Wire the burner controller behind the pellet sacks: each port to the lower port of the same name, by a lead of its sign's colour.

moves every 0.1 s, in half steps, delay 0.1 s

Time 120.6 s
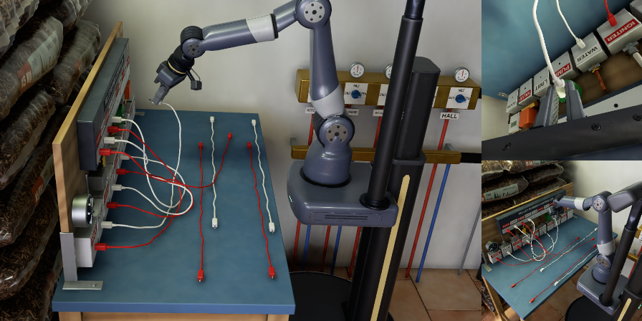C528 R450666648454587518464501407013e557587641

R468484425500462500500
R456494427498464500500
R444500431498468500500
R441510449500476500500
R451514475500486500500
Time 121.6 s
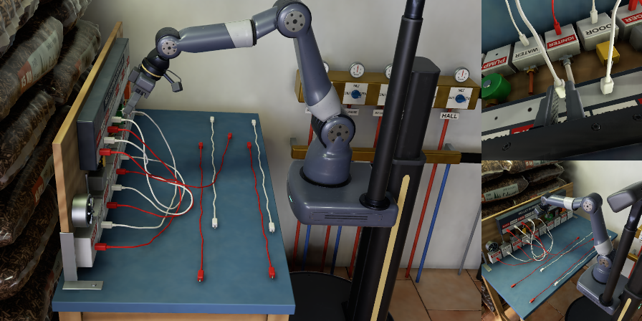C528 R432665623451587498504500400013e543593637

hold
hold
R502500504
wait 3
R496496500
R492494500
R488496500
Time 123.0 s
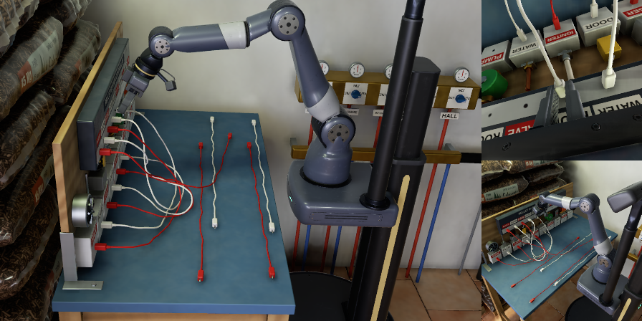C528 R428664623452588498504500400013e538595636

R476494501
R476494501498500508500
R474496501498500510500
R476496501
R484496502500500508500
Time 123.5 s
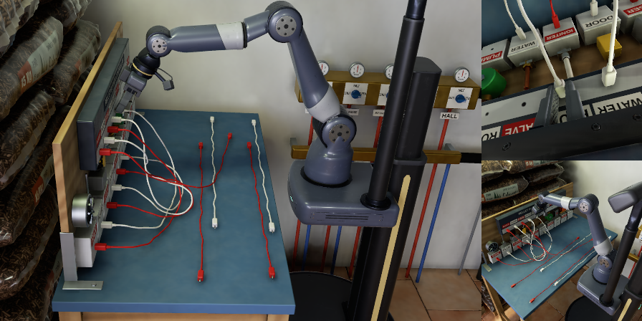C528 R427664623452588498504500400013e537596636

R494498502500500506500
R500498502
R502498502500500504500
R502498502
hold
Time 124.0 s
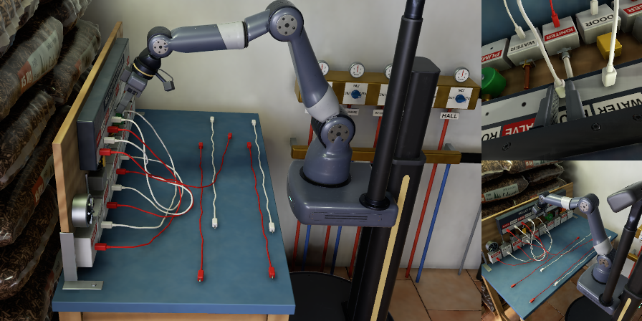C528 R427664623451587498504500400013e538595636

hold
R502498502500500500515
hold
hold
hold
R512482506500502502500
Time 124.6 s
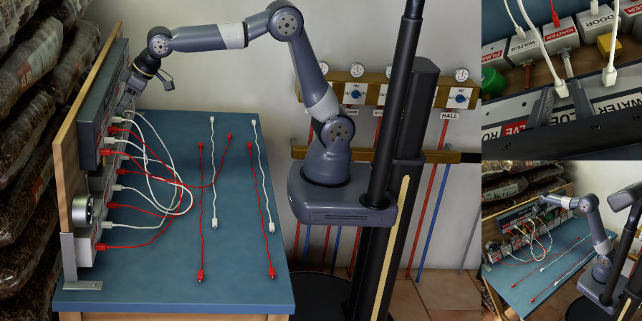C528 R427664623451587498504500400028e538595636

R528456513500506502500
R541438529500514502500
R547436549500526502500
R548448563500534502500
R544470567500538502500
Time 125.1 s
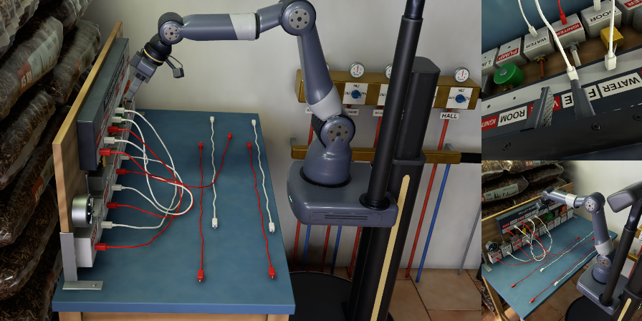C528 R434653630450586504493500400028e548590638

R540494565500538502500
R542516563500538500500
R543534561502538500500
R545550561502538500500
R545556557500534500500
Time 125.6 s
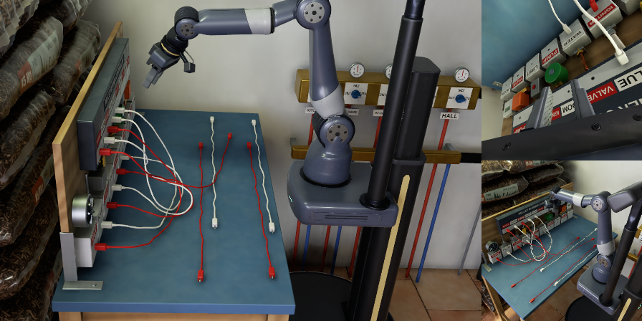C528 R446653647453586522458500409028e557587641

R539550547500530500500
R533540539500524500500
R525534529500520500500
R527538531500522498500
R533550541500528498500
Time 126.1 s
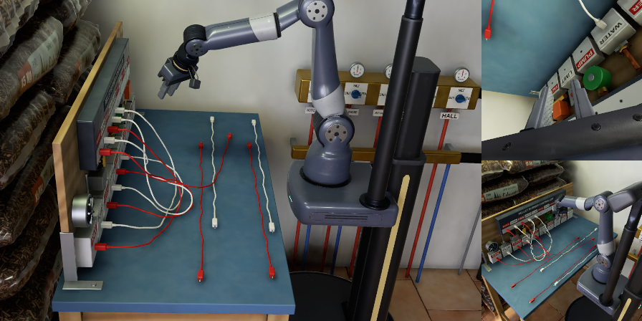C528 R456666660460586533435500424028e559586642

R541562551500534500500
R543564553498536500500
R545566553498538498500
R543564553500538498500
R545566553500538500500
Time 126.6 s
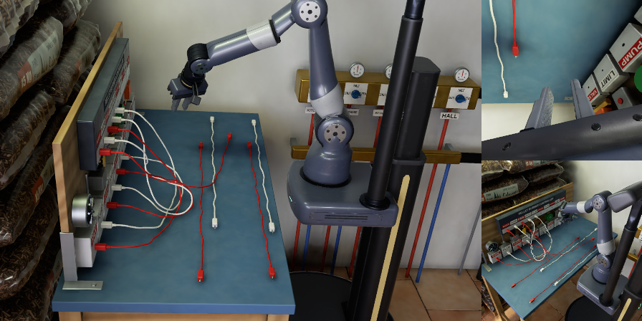C528 R466683673474586543415500448028e554588644

R547568553500538500500
R547570553500540500500
R545572551500538500500
R539570545498532500500
R533566537498528500500
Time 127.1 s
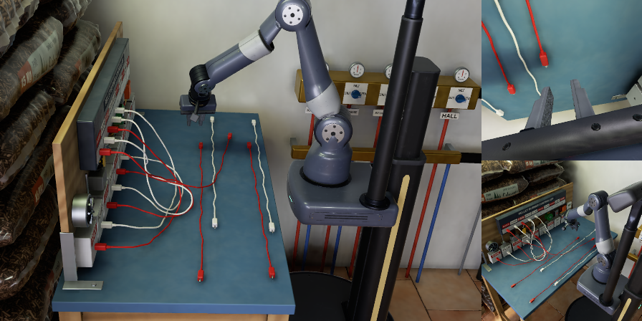C528 R478702687491586550402500482028e544592649

R521544524500518500500
R510518508
hold
R502498500
hold
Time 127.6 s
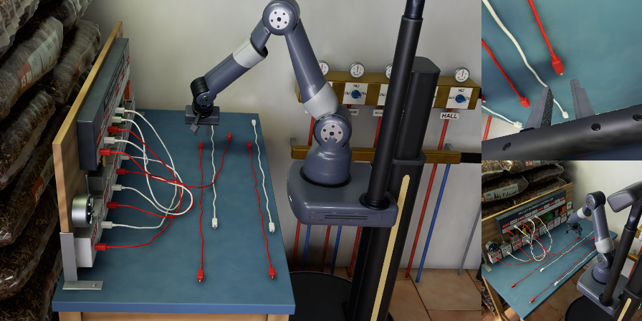C528 R483712692498587550400500496028e538596652

R500512500500500500494
R498534500500498500500
R498550502
R502550502500498500500
R502534500
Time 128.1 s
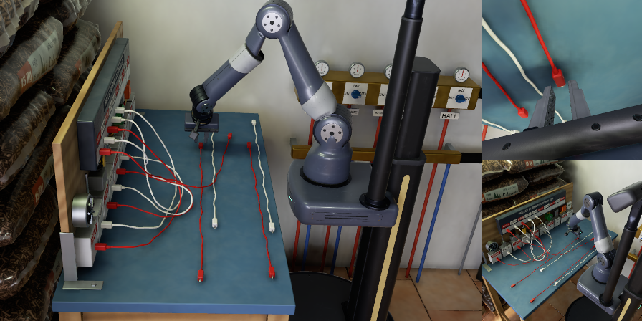C528 R483720693498587550400501495022e534599653

R502516500
hold
R502498500
R500498500500500500478
hold
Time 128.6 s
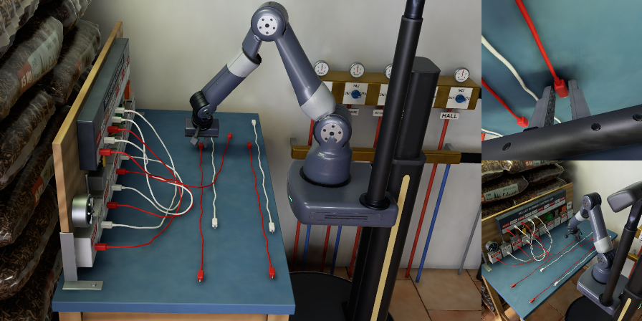C528 R483723693498587550400501494021e530601654

hold
hold
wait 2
R502464500500494500500
R500430500500488500500
R498424498500478500500
